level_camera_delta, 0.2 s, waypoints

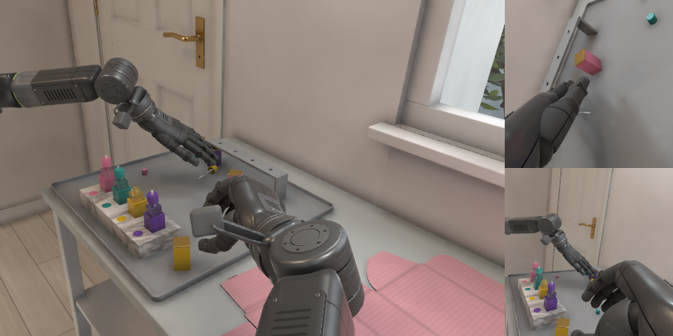R -40 314 461, -54 70 47, 10 -50 86, 36, tips 15 21 124, 21 72 125, 4 72 125, -12 73 122, -28 75 109. L -168 422 847, -10 97 20, -98 -7 -16, 29, tips 55 -104 74, 27 -144 97, 4 -153 102, -17 -144 97, -40 -123 85. Base. Camera 472, 2 44 90, 100 -5 0

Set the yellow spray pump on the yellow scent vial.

R500500500500500500501t500500500i500500500m500500500r500500500l500500500 L500500500500500500501t517521513i496511510m499526515r500511510l501504504 B500500500
